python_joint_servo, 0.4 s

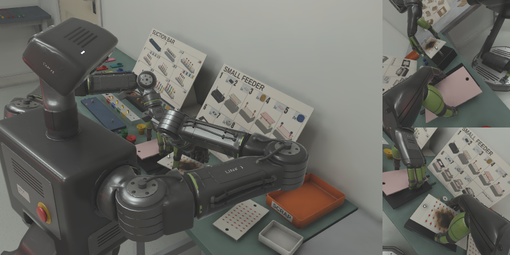R joints 93 27 -90 130 55 -90 99, 388 -14 894, -1 7 -100, 100 9 0, 78, tips 16 2 125, 21 96 127, 4 95 125, -12 96 122, -28 95 107. L joints 77 49 -78 89 117 -79 -67, 451 180 844, -5 0 -100, 24 97 -1, 80, tips 15 0 124, 21 -95 126, 4 -95 125, -12 -95 122, -27 -91 108. Torso joints 320. Base. Camera -315 -624 1563, 66 56 -50, 67 -74 5
right.servo_j([1.622, 0.467, -1.577, 2.267, 0.966, -1.578, 1.732])
right.gripper.move(0.078)
right.move_thumb(0.016, 0.002, 0.125)
right.move_index(0.021, 0.096, 0.127)
right.move_middle(0.004, 0.095, 0.125)
right.move_ring(-0.012, 0.096, 0.122)
right.move_little(-0.028, 0.095, 0.107)
left.servo_j([1.337, 0.850, -1.353, 1.547, 2.038, -1.378, -1.169])
left.gripper.move(0.080)
left.move_thumb(0.015, 0.000, 0.124)
left.move_index(0.021, -0.095, 0.126)
left.move_middle(0.004, -0.095, 0.125)
left.move_ring(-0.012, -0.095, 0.122)
left.move_little(-0.027, -0.091, 0.108)
torso.move(0.320)
base.move(0.000, 0.000, 0.000)

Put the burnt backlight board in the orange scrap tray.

right.servo_j([1.655, 0.481, -1.531, 2.267, 1.019, -1.583, 1.703])
right.gripper.move(0.063)
right.move_thumb(0.016, 0.034, 0.122)
right.move_index(0.021, 0.084, 0.129)
right.move_middle(0.004, 0.084, 0.125)
right.move_ring(-0.012, 0.089, 0.122)
right.move_little(-0.028, 0.095, 0.108)
left.gripper.move(0.065)
left.move_thumb(0.016, -0.013, 0.125)
left.move_index(0.021, -0.088, 0.126)
left.move_middle(0.003, -0.091, 0.125)
left.move_ring(-0.012, -0.093, 0.122)
